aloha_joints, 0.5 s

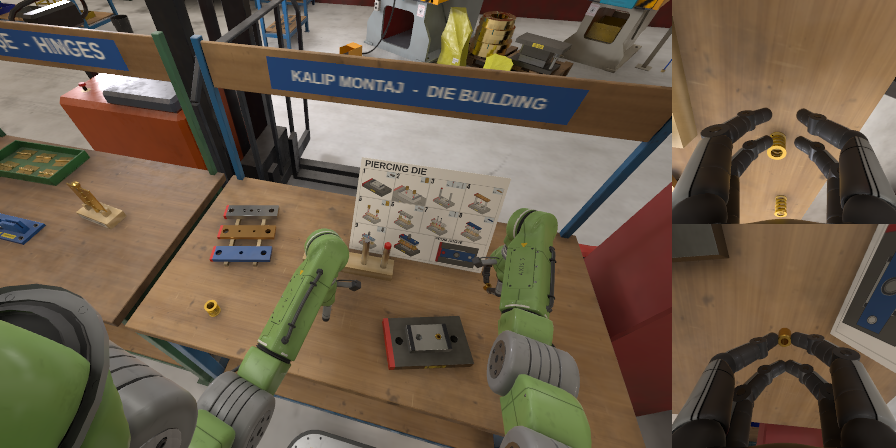R joints 9 23 28 45 137 114 118, 611 -308 76, 3 -10 -99, 97 25 1, 11, tips 18 -12 146, 18 15 146, -18 7 146, -18 -4 146. L joints -12 -23 57 70 45 -134 72, 432 148 75, -2 10 -100, -98 -19 0, 26, tips 18 21 147, 18 -21 146, -18 -21 147, -18 21 147. Torso joints 837. Base. Camera 110 18 819, 62 16 -76, 25 -97 0
[-0.204, -0.405, 0.996, 1.222, 0.778, -2.347, 1.248, 0.21, 0.018, 0.021, 0.147, 0.018, -0.021, 0.146, -0.018, -0.021, 0.147, -0.018, 0.021, 0.147, 0.163, 0.400, 0.490, 0.792, 2.392, 1.994, 2.063, 0.09, 0.018, -0.012, 0.146, 0.018, 0.015, 0.146, -0.018, 0.007, 0.146, -0.018, -0.004, 0.146, 0.837, 0.000, 0.000, 0.000]

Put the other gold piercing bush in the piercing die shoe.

[-0.204, -0.403, 0.994, 1.220, 0.777, -2.345, 1.247, 0.21, 0.018, 0.021, 0.147, 0.018, -0.022, 0.146, -0.018, -0.021, 0.147, -0.018, 0.020, 0.146, 0.007, -0.043, 0.780, 1.114, 2.201, 2.298, 2.020, 0.00, 0.018, -0.007, 0.143, 0.018, 0.006, 0.143, -0.018, -0.002, 0.142, -0.018, 0.005, 0.142, 0.837, 0.000, 0.000, 0.000]
